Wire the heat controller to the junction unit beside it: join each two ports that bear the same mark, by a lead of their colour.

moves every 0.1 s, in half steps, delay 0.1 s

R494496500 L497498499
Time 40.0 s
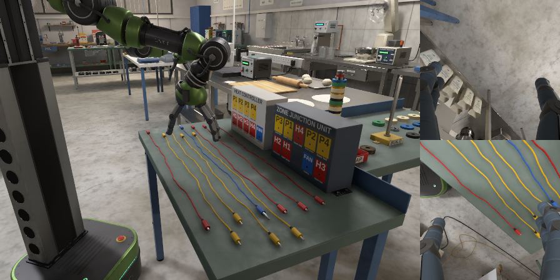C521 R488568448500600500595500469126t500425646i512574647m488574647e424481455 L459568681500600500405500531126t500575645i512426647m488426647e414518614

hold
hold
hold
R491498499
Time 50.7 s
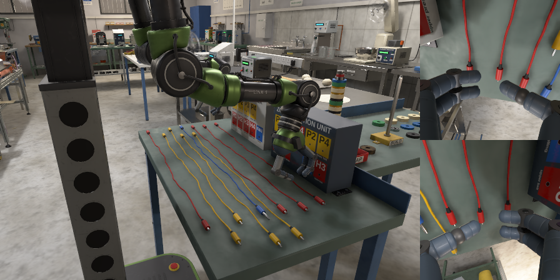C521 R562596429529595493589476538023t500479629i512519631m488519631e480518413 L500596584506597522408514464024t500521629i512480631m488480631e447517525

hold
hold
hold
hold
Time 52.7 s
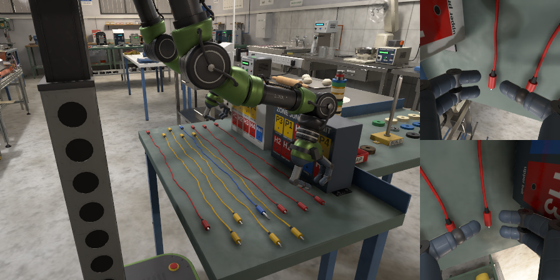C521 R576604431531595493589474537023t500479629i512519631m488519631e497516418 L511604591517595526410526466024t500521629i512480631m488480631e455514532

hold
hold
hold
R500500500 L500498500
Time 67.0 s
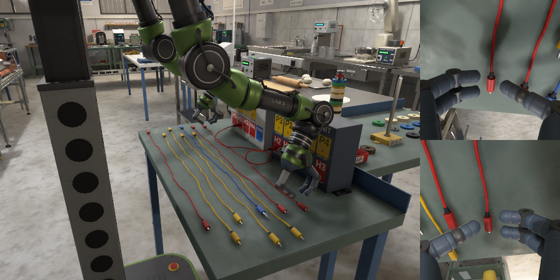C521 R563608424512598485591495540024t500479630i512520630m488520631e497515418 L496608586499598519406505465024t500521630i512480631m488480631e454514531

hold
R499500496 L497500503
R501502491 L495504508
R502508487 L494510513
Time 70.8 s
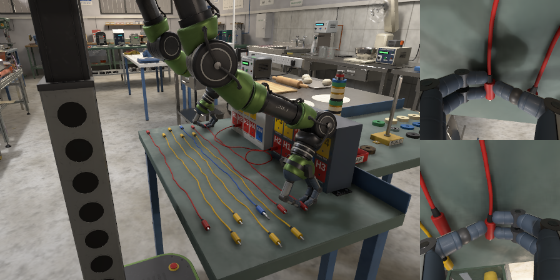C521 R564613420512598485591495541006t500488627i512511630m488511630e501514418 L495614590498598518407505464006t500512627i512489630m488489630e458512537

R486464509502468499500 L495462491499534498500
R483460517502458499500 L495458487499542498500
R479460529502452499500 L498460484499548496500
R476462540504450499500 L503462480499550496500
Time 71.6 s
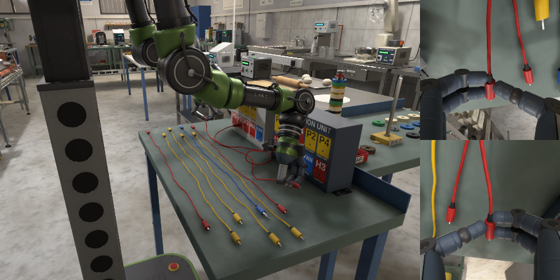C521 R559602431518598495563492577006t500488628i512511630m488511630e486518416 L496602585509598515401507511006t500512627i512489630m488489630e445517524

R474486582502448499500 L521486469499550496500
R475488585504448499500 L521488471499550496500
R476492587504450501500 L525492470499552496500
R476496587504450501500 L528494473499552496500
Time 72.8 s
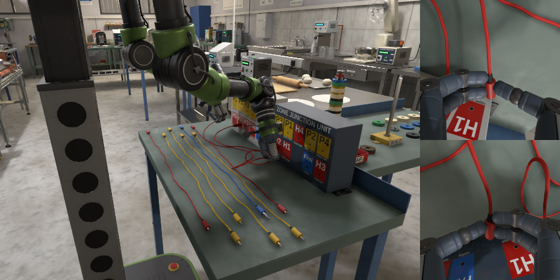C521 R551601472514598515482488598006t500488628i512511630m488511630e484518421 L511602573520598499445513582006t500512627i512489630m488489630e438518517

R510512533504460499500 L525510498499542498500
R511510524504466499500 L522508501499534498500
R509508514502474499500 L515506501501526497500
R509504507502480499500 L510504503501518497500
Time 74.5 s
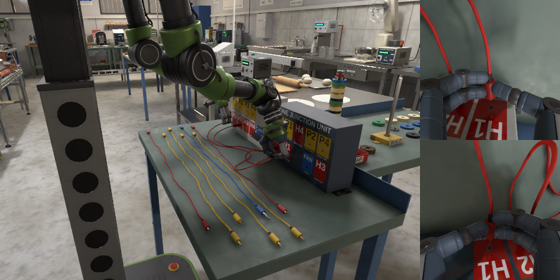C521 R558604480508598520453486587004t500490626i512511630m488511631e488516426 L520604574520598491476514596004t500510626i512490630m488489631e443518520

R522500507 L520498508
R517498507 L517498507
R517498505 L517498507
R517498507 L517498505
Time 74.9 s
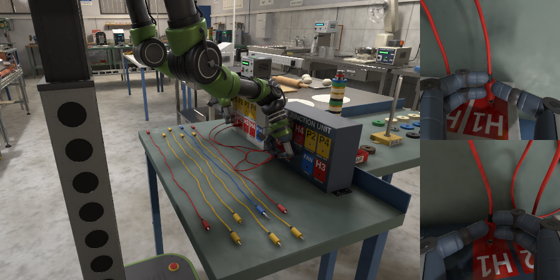C521 R562605482508598520453486587004t500490626i512511630m488511631e492515429 L523604576520598491476514596004t500510626i512490630m488489631e446517522

R517498507 L517498507
R520498510t500514490i500486491m500485491 L520498508t500487492i500512493m500514491
R525498510t500516489i500484490m500484490 L525498510t500485490i500514492m500516490
R527498511t500517487i500483489m500482488 L529498509t500483488i500516491m500518489
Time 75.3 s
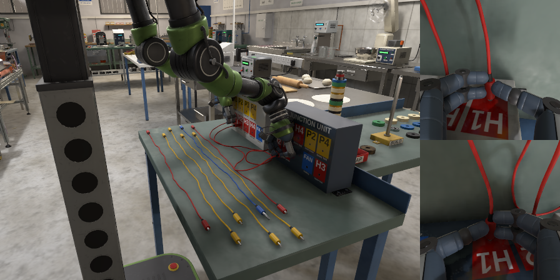C521 R563605482508598520452486587004t500490625i512511630m488511631e494514431 L525604576519598491476514596004t500510626i512490630m488489631e449517523

R533496514t500517488m500482489 L531496510t500483487i500517489m500519488
R533496514 L532494512
R526498512502500499500 L527496509
R519498510 L522496507
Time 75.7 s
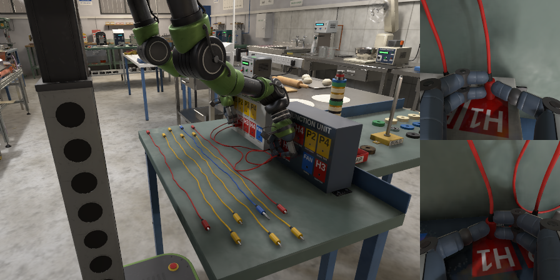C521 R564605483508598519452487587004t500491625i512511630m488511631e496514432 L526604577519598490476514596003t500510626i512490630m488489631e451516525

R511498507 L512496504
R503498503 L504496501
R498498501 L499496498
R496498499 L497496497
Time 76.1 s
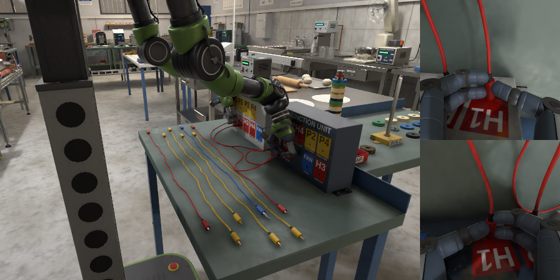C521 R564604483509598520452486587004t500491625i512511630m488511631e495514432 L526604577519598491476514596003t500510626i512490630m488489631e451516524

hold
hold
hold
Li500516490m500518488
Rt500511493i500489493m500488492 Lt500488492i500510493m500512491
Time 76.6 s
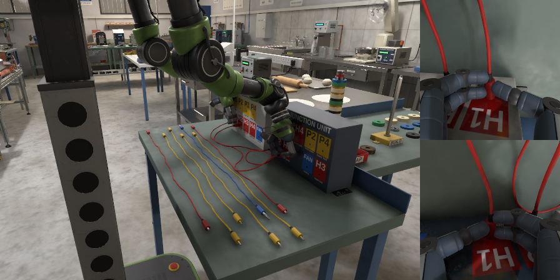C521 R564604483509598520452486587004t500491625i512511630m488511631e494514431 L526604577520598491476514596003t500510626i512490630m488489631e449517524

Rt500499500i500500498m500499497 L499498498t500501499i500499498m500500497
Rt500490504i500508500m500508500 Lt500510503i500491500m500492499
Rt500488504i500509500m500509500 Lt500511504i500490501m500490500
Rt500488504i500509501m500509501 Lt500511504i500491501m500491501
R499500498t500495502i500504501m500504501 Lt500505502i500496501m500496501
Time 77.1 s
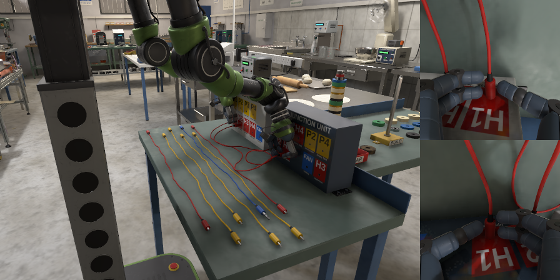C521 R564604483509597521452486587020t500481629i512518630m488518630e494514431 L526604576520598491476514596020t500519629i512482630m488482630e449517523

Rt500499500i500501500m500501500 Lt500501500m500499500
Rt500501500
Rm500499500
Rt500501500 Lt500499500
R499498498 L499500498
R497496497 L497498499
R489488493500502500500 L488490496500498500500
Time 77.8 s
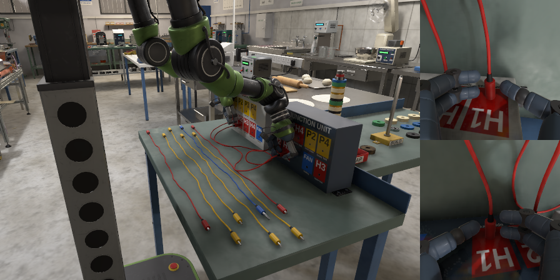C521 R564604483509597521452486587024t500479630i512520630m488520631e494514431 L526604577520598491476514596024t500521630i512480631m488480631e449517523

R476480485500506500500 L476478492500494500500
R466472476498516501500 L461472486500482500500
R457468469498528501500 L452468485500472500500
R453468459498538501500 L442468487501460502500
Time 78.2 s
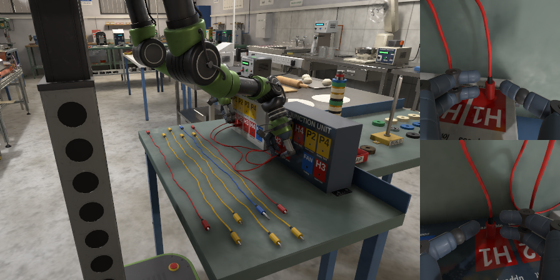C521 R561601480510598520457486589024t500479630i512520630m488520631e490516428 L522601576520598492471514595024t500521630i512480631m488480631e446517522

R453470451498546501500 L436468489503454503500
R452474443496548501500 L433472490503450503500
R454478436496550501500 L430478493501450504500
R454482432496550501500 L428482496501450502500
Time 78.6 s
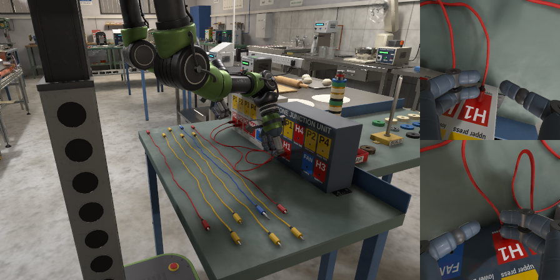C521 R553597473514598515481487597024t500479630i512520630m488520631e484517422 L512597574520598498448512584024t500521630i512480631m488480631e439518517

R456486426496550501500 L426488501501450504500
R457492422496550501500 L426492501501450504500
R460496419496550501500 L427496505501450504500
R462502418498550501500 L428500507501450504500
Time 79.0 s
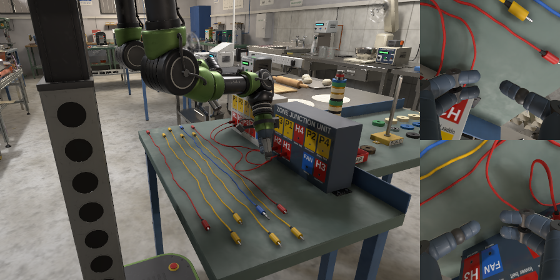C521 R546595460517598509509489599024t500479630i512520630m488520631e478518415 L500595574519598504426511566024t500521630i512480631m488480631e433519514

R466504417498550501500 L429504509503448503500
R468510416496550501500 L429508511503448503500
R468512418496550501500 L431512510503450503500
R472516421496550501500 L435516513501450504500
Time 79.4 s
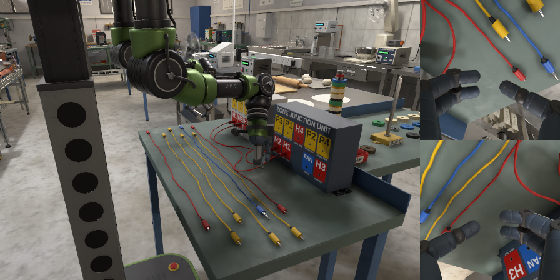C521 R541596447518598503537490593024t500479630i512520630m488520631e472519410 L488596576515598511410509542024t500521630i512480631m488480631e430519511

R474518422496550501500 L437518514501450504500
R477522425496550499500 L442522515501448502500
R479524429496550499500 L446524515501450502500
R481526435496550499500 L452526513501450504500
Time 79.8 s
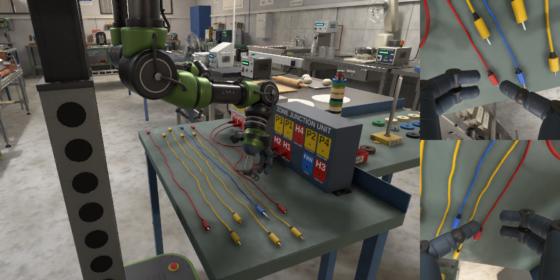C521 R537599434518598496561492579024t500479630i512520630m488520631e467518407 L478599579510598515401508515024t500521630i512480631m488480631e429518511

R483528440496550501500 L456526514501450504500
R488528449498548501500 L462528514503450503500
R491530457498546501500 L468528512503452503500
R493526469498540501500 L476528511501458502500
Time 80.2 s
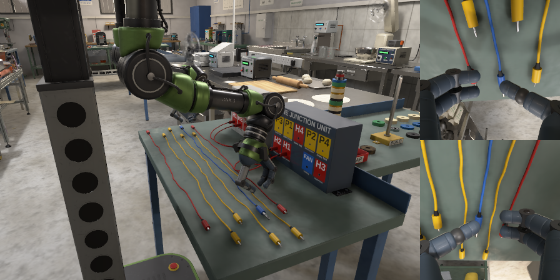C521 R534603424515598490581494559024t500479630i512520630m488520631e466518407 L471604581504598518401506486024t500521630i512480631m488480631e432519513

R496524476498534501500 L482522509501466502500
R496518484498526501500 L488518507501474502500
R498512490498518501500 L492512503501482502500
R498506494 L496506501500488500500
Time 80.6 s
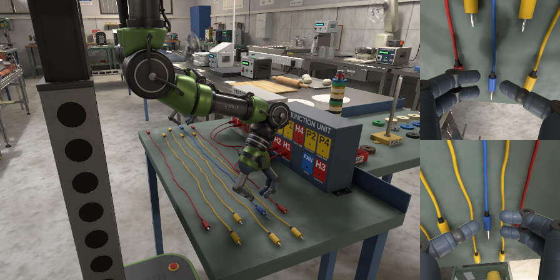C521 R533607421512598486591495542024t500479630i512520630m488520631e467518409 L468607583499598519406505467024t500521630i512480631m488480631e434519516

R499502498500506500500
L497500499500498500500
hold
hold
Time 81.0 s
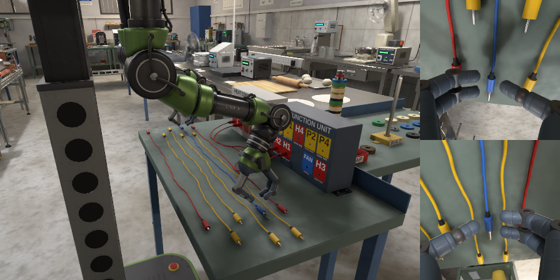C521 R533608420512598485592495539024t500479630i512520630m488520631e468518409 L468608583498598519407505464024t500521630i512480631m488480631e435518517

hold
R501502496 L498500505501500497500
R501504491 L495502508502500495500
R502508487499498498500 L494508513504500492500
R502514487 L492516513504502492500
R502520487 L491524512
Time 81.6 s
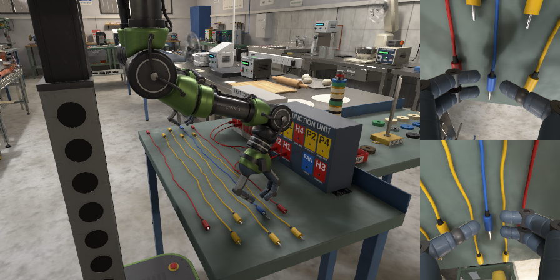C521 R534609419512598485592495539024t500479630i512520630m488520631e468518409 L468609584500598520407507464024t500521630i512480631m488480631e435518517

R502526489500500500500 L493528511502500495500
R503528490 L495530508501500497500
R502526493 L498526507
R501518496 L497518503
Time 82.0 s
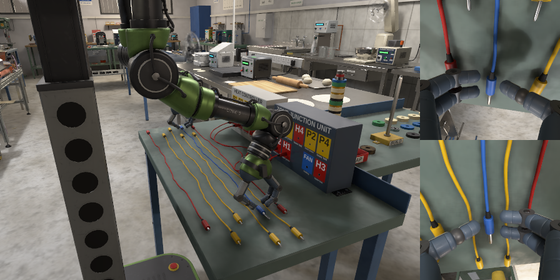C521 R534613417512598485592495539024t500479630i512520630m488520631e470518410 L467613586503598521407510465024t500521630i512480631m488480631e436518518

hold
Ri500500501
Lt500503502
Ri500499501 Lt500504503
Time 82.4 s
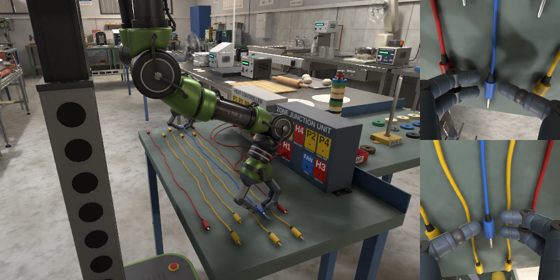C521 R535614417512598485592494539024t500480629i512520630m488520631e471518410 L466614587503598521407510465022t500519627i512480631m488480631e437518519

hold
Rt500504501i500496501m500495500 Lt500498503i500505500m500505500
Lt500498502
Rt500504501i500496501m500495500 Lt500498502i500505500m500505500
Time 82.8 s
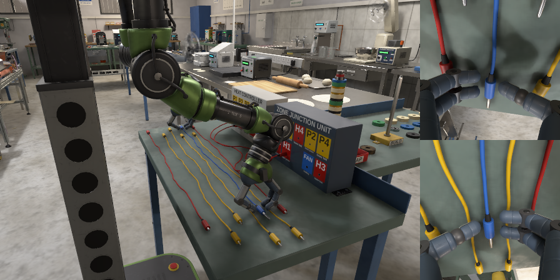C521 R535614417512598486592494539022t500480629i512520630m488519631e471518410 L466614587503598521407510465021t500518627i512480631m488481631e437518519

Rt500505501i500501501m500495500 Lt500497502i500505500m500505500
Rt500505500m500495500 Li500505500m500505500
Rt500505500m500495500 Lt500497502i500505500m500505500
Rt500501500i500500501m500499500 Lt500503502i500505500m500500499
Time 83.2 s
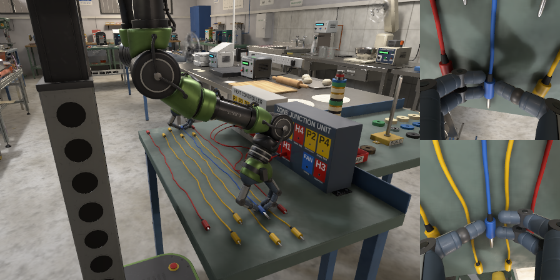C521 R535614417512598486592494539012t500486630i512519630m488513631e471519410 L466615587503598521407510465010t500513628i512487630m488487631e437518519

Rt500503498i500497500m500497498 Lt500499500i500502499m500502498
Rt500503498 Lt500495497i500504497m500505496
L499506498t500491495i500506496m500508496
Lt500492496m500507497
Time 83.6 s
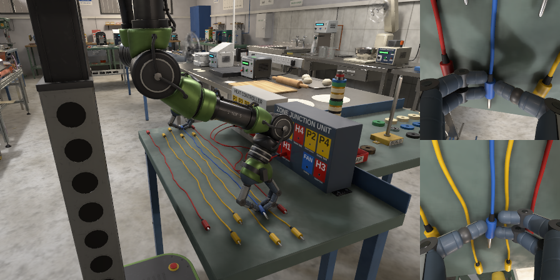C521 R535614417513598486592494539010t500488629i512518629m488512631e471519410 L466615587503598521407510465008t500513627i512489630m488488630e437518519

Ri500497500m500496498 Li500505498
Rt500503498
Rt500504498i500497500
Ri500497500m500495498
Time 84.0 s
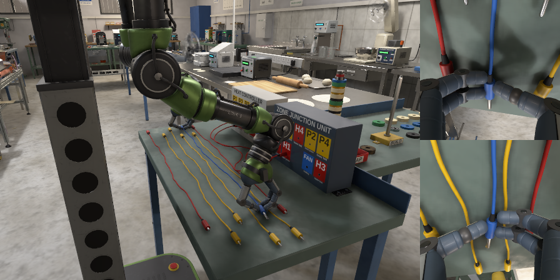C521 R535614417513598486592494539009t500489628i512517629m488512631e471519410 L466615587503598521407511465006t500512627i512489629m488488629e437518519

Rt500504498
R496502499t500505498i500497500m500494497 L499502498
R496494499t500505497i500496499 L499494498
R496484499500498500500t500505497m500493496 L499484498500502500500
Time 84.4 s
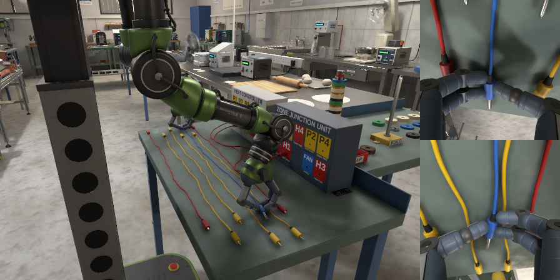C521 R535614417513598486592494539007t500490628i512516629m488512631e471519410 L466615587503598521407511465006t500512627i512489629m488488629e437518519

R497474499500490500500t500506497i500496499m500492496 L501474496500510500500
R501468502500480500500i500496499 L504466492500520500500t500496499i500504498m500505498
R504464505502466499500t500507496m500491496 L513462483500532500500
R508460510502458499500i500495498m500490495 L523460470500542500500
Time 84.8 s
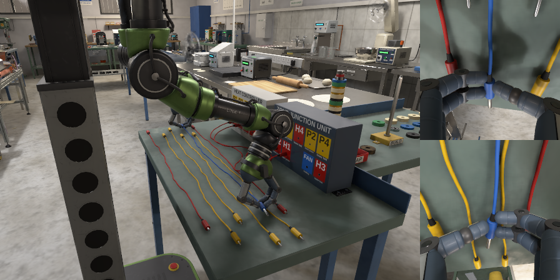C521 R535611417513598486590494543006t500490628i512514629m488512631e469518410 L467612586504598521406511469006t500512627i512489630m488488630e435519517

R513460519502452499500t500508495 L537460455499548498500i500505498
R516464526502450499500 L547462443499550498500
R518470532502448499500 L560468430499552498500
R521474535504448499500 L568472418499552498500
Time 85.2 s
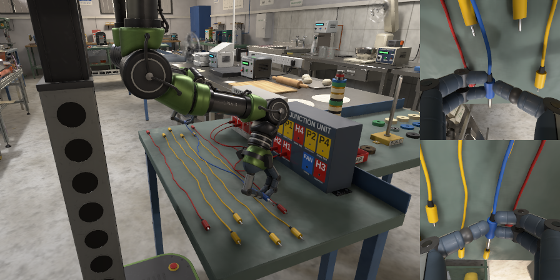C521 R537605420516598491576493564005t500491627i512514629m488512631e466518408 L472605580509598519401511493006t500512628i512489630m488488630e430519511

R525478540504448499500 L578478408499552498500t500494497i500505497m500506497
R528480543504450499500 L584482402497550499500i500506497m500507497
R530484547504450499500 L590486395497550499500t500493496i500507496m500508496
R532490548504450499500 L593490392497550499500t500492496
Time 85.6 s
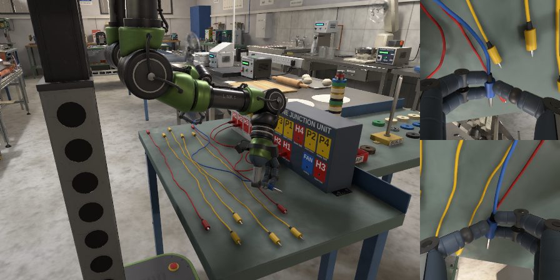C521 R541601426518598498554492584005t500491627i512514629m488512631e466518408 L485601566515598515403511522006t500512628i512489630m488489630e425518509

R533494550504450499500 L597492393497550499500
R535496551504450499500 L597496393497550497500
R535498551504450499500 L598498395497550497500
R535502549502450499500 L599502396497552497500
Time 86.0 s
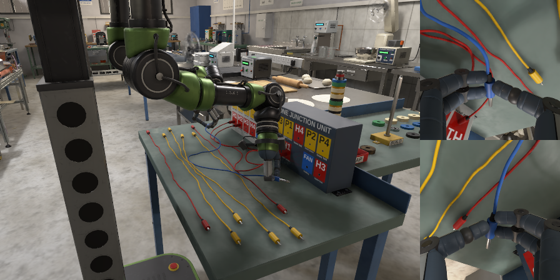C521 R547600435518598505529490595005t500491627i512514629m488512631e469518409 L501600549518598510413511548005t500511627i512489631m488489631e426518512

R536504547502450499500 L596504402497552499500
R536506547504448499500 L594506407499552498500
R536508542504448499500 L587508418499550498500
R536510540504450499500 L581508428497550499500
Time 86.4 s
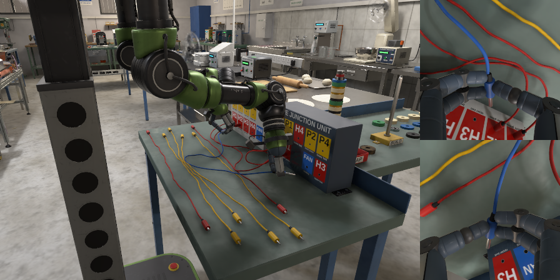C521 R553600443516598511500489599005t500491627i512514629m488512631e474519411 L517600532521598503431512571005t500511627i512489631m488489631e435519514

R534510535504452499500 L571510443497550499500
R532510529504454499500 L561510457497548499500t500494497i500507496m500507496
R527510522503458497500 L547510472499542498500t500495498i500506497
R521510516501464497500 L534508483499536498500m500506497
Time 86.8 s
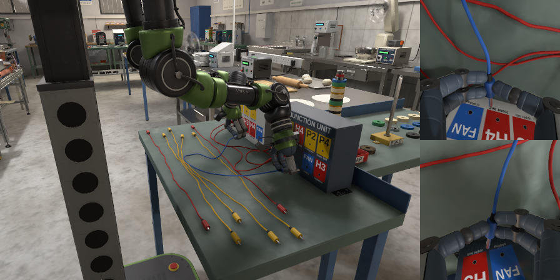C521 R559602449512598517472487595005t500491627i512514629m488512631e477518413 L529602522521598497454513588005t500511627i512489631m488489631e444518513

R515506512501472497500 L523506492499526498500
R511504507502482499500 L514504497499520498500
R505502502502490499500 L507502502
hold
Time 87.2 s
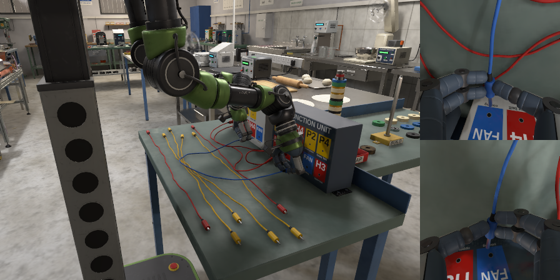C521 R562604452510598520456486589005t500491627i512514629m488512631e479518414 L534604519520598493470513594006t500511628i512489631m488489631e447517513

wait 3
R498498501
hold
R499498503
hold
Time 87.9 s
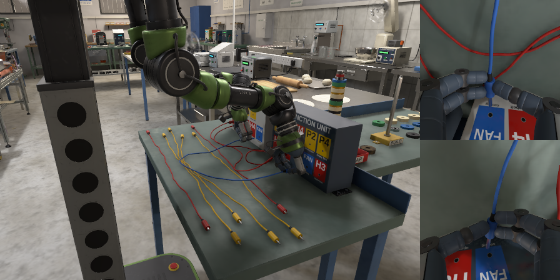C521 R562604452509597520454486588005t500491627i512514629m488512631e479518414 L535604520521598492472514595006t500511628i512489631m488489631e447517513

hold
hold
R500498500498494501500t500510494i500493497m500488494 L501498502499502498500t500493496i500507496m500508496
R504498499498490501500t500516488i500488493m500483489 L506498504t500488493i500511494m500512494
R508498499499486503500t500519485i500485492m500481488 L509498507501504496500t500486491i500513492m500513492
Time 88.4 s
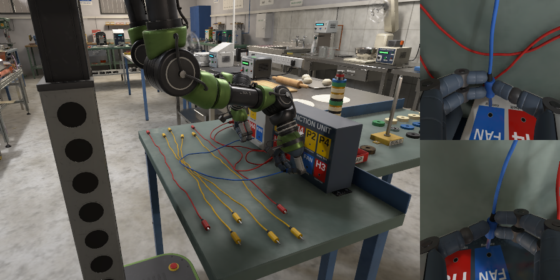C521 R562604452509597520454486588005t500491627i512514629m488512631e479518414 L535604520521598492472514595006t500511628i512489631m488489631e447517513

R511498500499484503500m500480487 L513498508m500514492
R513498502499484503500t500517487i500487493m500481488 L513500508502504495500
R511498502499484503500t500514490i500490494m500483490 L515498505
R511498502500488500500t500513491i500491495m500485491 L513500506
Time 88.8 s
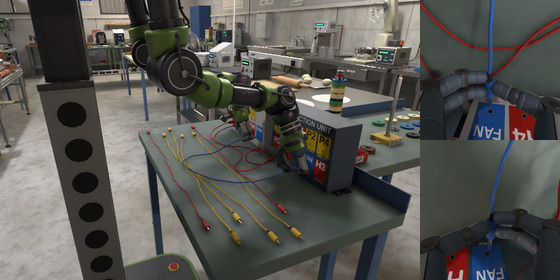C521 R564604452506598520447486583004t500492627i512513629m488512632e481518415 L537604521522597492474514596004t500510627i512489631m488489631e448517513

R510498503500492500500 L515498507
R512500504 L515498507
R515500505 L517498507
R515500507 L517498507
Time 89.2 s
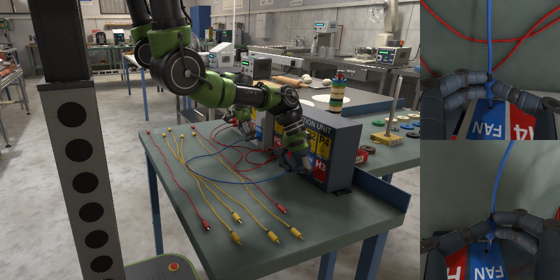C521 R566604453504598520442486580004t500492627i512513629m488512632e482518416 L540604522523597492475514596004t500510627i512489631m488489631e450517513

R515498507 L517500507
R518498508 L515498507
R518496508t500514490i500490494m500484490 L518498508
R520496510t500516488i500488493m500482489 L518498508t500486491i500514491m500515491
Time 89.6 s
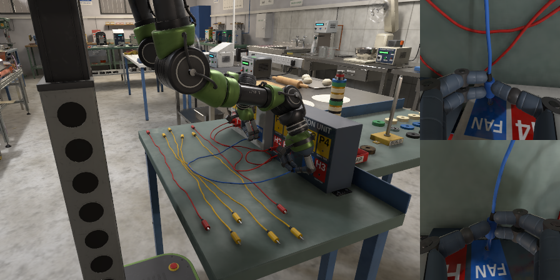C521 R569604454504598520442486580004t500491627i512513629m488512632e485518417 L543604523523597492475514596004t500510627i512489631m488489631e453516513

R519496510t500518486i500486493m500481488 L522498509t500485489i500516490m500517489
R519498512t500519485i500485492m500480487 L522498509t500483487i500518489m500518488
R521498512 L522498509t500482486i500518488m500519487
R521498512 L527496509
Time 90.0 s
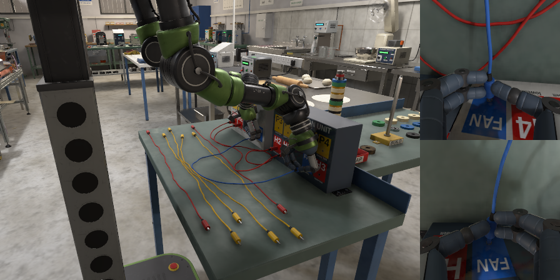C521 R572604455504598520442486581004t500491627i512513629m488512632e488517419 L545604524523597492475513596004t500509626i512489631m488488631e456516513

R524496513 L532496512
R527496516 L536496512
R531498516 L536496512
R537496519 L529496511
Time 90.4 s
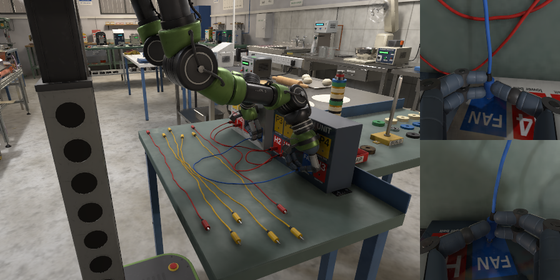C521 R573604455503598520442486581004t500492627i512513629m488512632e490517420 L546604525523597492475513596004t500509626i512489631m488488631e459515513

R541496519 L522496507
R542496521 L515496505
R526500514 L507496502
R514498510 L499496498
